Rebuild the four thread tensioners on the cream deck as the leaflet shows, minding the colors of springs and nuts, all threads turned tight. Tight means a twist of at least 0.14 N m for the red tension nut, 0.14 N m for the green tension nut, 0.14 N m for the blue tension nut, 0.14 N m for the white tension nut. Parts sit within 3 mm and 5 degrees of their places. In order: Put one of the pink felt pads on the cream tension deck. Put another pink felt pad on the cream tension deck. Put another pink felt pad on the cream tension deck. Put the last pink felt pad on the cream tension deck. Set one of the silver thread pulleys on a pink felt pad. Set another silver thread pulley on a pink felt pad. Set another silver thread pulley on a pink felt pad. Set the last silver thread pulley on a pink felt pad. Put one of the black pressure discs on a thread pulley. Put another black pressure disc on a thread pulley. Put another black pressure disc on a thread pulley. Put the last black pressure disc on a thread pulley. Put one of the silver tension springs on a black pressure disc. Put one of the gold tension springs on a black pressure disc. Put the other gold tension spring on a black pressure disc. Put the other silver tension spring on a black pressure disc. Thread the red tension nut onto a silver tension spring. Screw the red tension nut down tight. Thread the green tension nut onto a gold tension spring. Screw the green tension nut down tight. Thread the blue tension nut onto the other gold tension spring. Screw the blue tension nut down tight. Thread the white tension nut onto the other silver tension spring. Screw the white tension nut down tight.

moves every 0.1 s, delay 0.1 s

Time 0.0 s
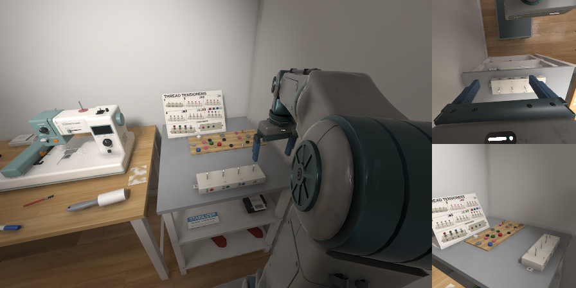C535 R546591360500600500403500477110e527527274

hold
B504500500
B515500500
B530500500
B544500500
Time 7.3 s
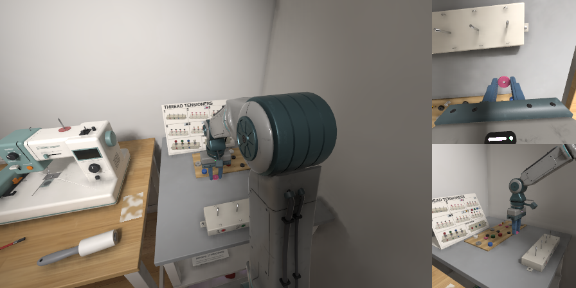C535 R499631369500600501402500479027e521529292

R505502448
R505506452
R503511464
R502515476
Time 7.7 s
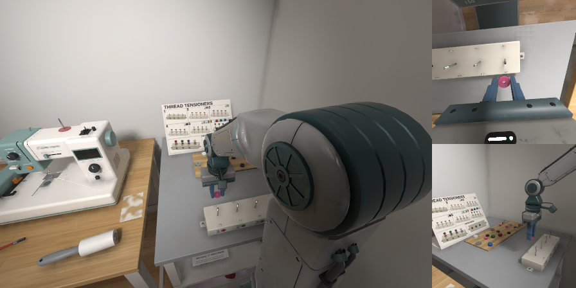C535 R501632349500600501402500479027e524527277

R501511489
R501504496
hold
hold
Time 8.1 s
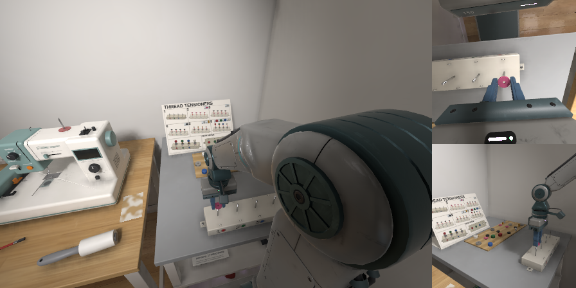C535 R501636345500600500402500479027e525527276

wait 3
R499506501
R499511501
R499512500
R500509500
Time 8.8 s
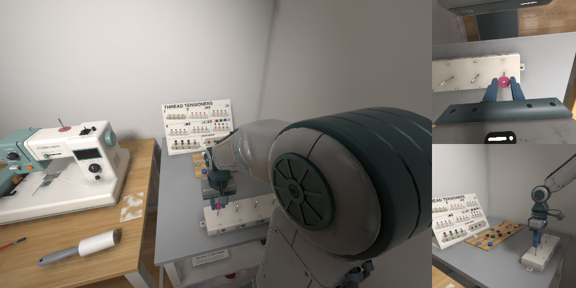C535 R501639345500600500402500479027e524527278

hold
hold
hold
R500508500
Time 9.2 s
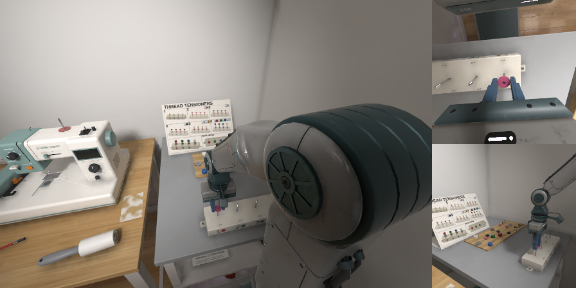C535 R501640345500600500402500479027e523527279

R500517500
R500522500
R500520500
R500516500
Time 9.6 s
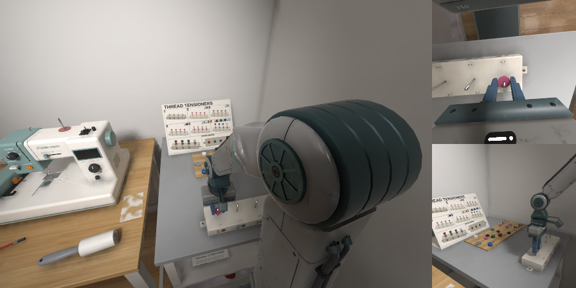C535 R501647345500600500402500479027e522528285

R500511500
hold
R500502500500500500510
R500500500500500500509
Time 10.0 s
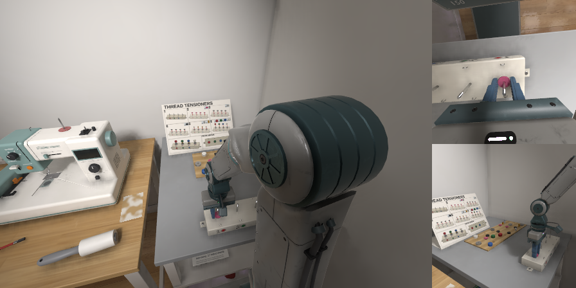C535 R501651345500600500402500479027e521528287

hold
hold
hold
hold
R500482500
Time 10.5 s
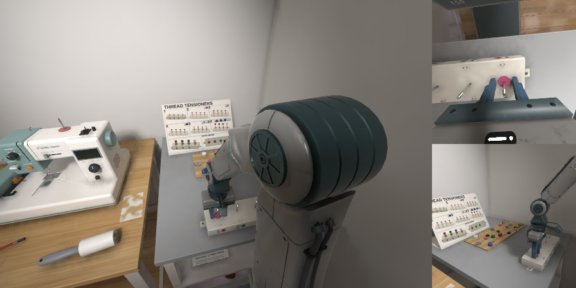C535 R501651345500600500402500479036e521528288

R500464501
R500458505
R499466513
R496477530
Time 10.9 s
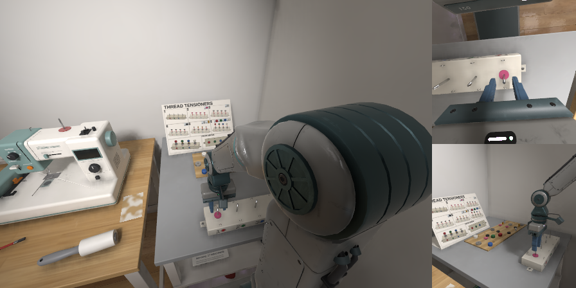C535 R501640346500600500402500479036e523527280

R495485545
R494493555
R494497557
R493498557
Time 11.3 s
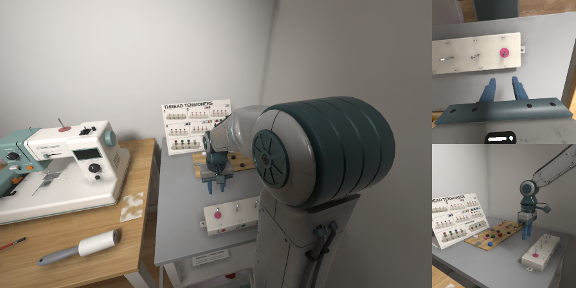C535 R499632365500600500402500479036e520530294

R494499558
R494502558
R494506558
R493510557501500501500
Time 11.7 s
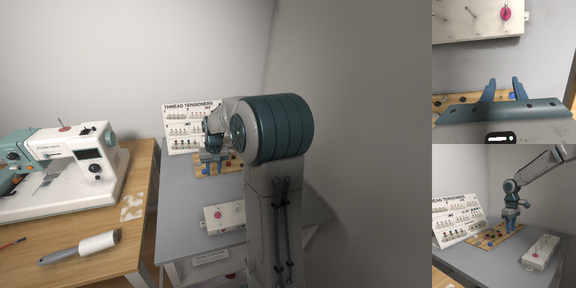C535 R497632388501600499402500479036e516537314

R494514556
R494517556
R494518555
R494520554
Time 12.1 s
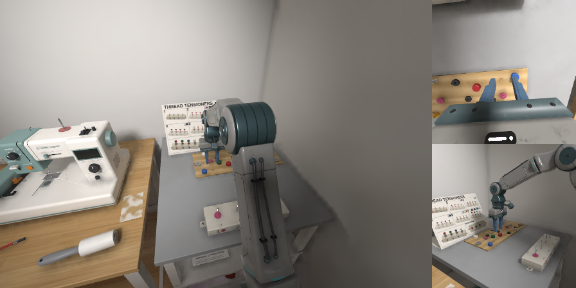C535 R495638412500600500402500479036e512550334

R495522551
R496524540
R497523526
R498514512
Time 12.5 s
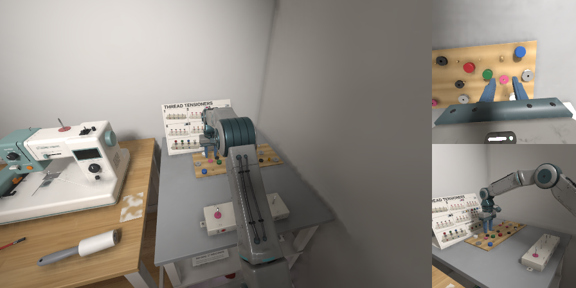C535 R493647430500600499402500478036e510565348

R499505504
hold
hold
hold
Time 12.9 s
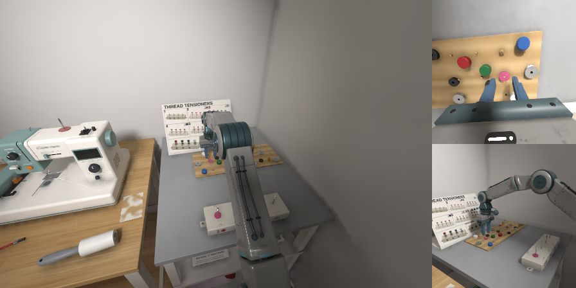C535 R493650432500600500402500478036e510567349

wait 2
R499509500
R499518501
R499520501
R500515500
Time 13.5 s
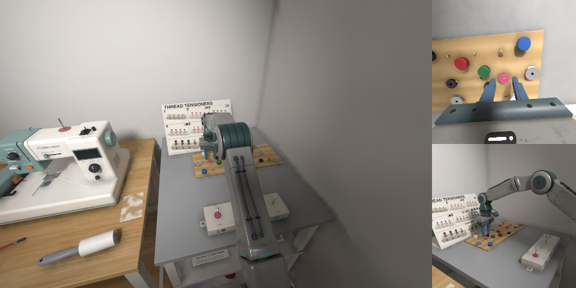C535 R492654432500600500402500478036e509568350

R500508499
hold
R500500500
R500500500500500500464
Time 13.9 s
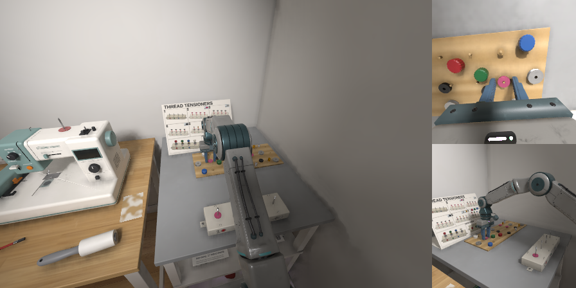C535 R492657432500600500402500478036e509569350

hold
hold
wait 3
R500489500
R501478498
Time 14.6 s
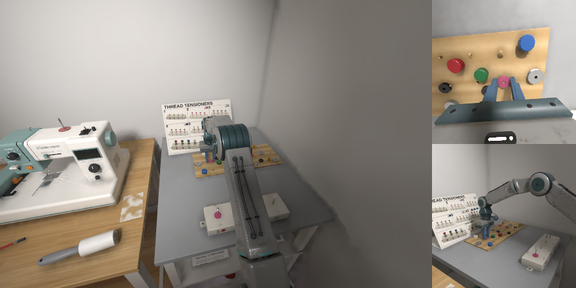C535 R492657432500600500402500478027e509569350

R504470489
R508472478
R512473465
R515476456
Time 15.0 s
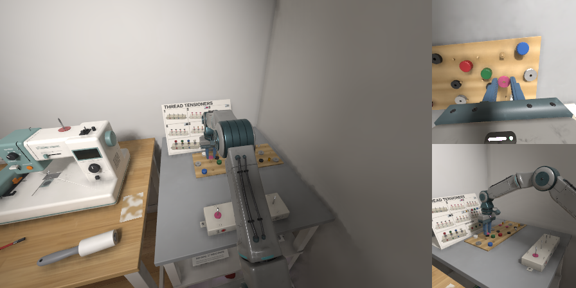C535 R494646426500600501402500478027e512558342

R516479451
R517481450
R518483450
R518483450
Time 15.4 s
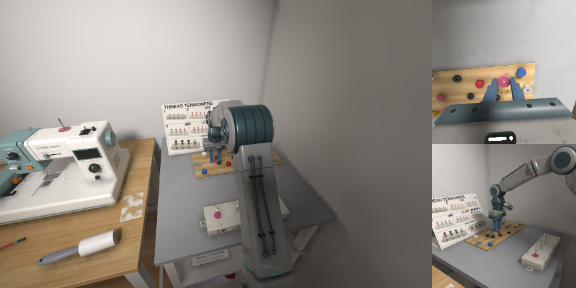C535 R501638406500600501402500479027e516542324

R518486449
R518490448
R519494448
R519496448
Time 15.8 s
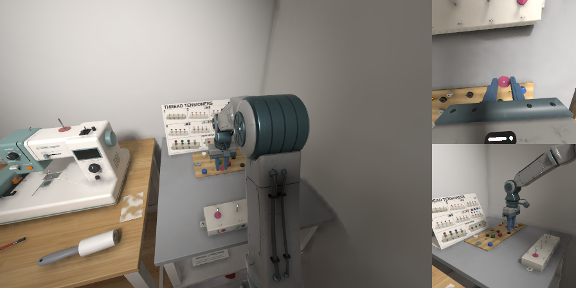C535 R507633388499600501402500479027e520534310

R519497448499500499500
R518498448
R518500449
R517503452
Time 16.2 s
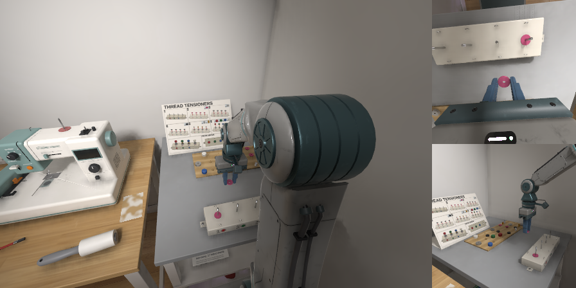C535 R515632364500600500402500479027e524528285

R513509462
R509513475
R505510488
hold
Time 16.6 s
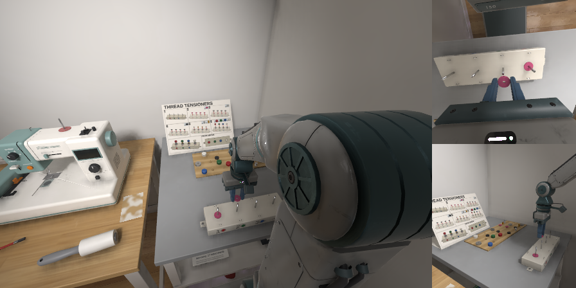C535 R520635350500600500402500479027e526527277

hold
hold
hold
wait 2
R500506500
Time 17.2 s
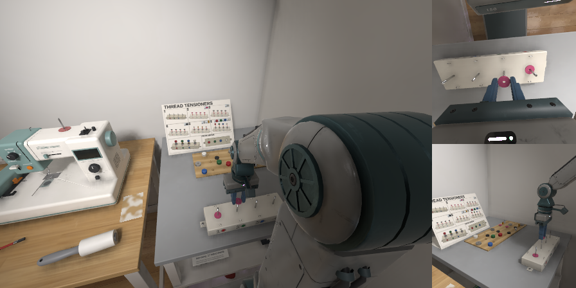C535 R520636349500600500402500479027e526527277

R500511499
R500512500
R500509500
R500505500
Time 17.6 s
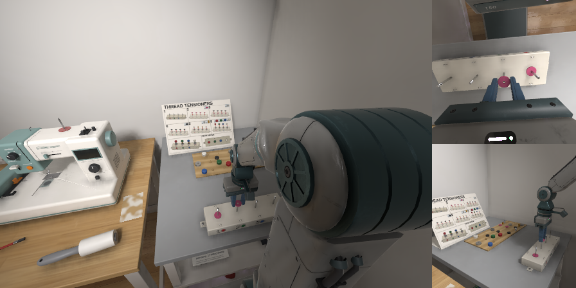C535 R520639349500600500402500479027e525527280

hold
hold
hold
R500508500
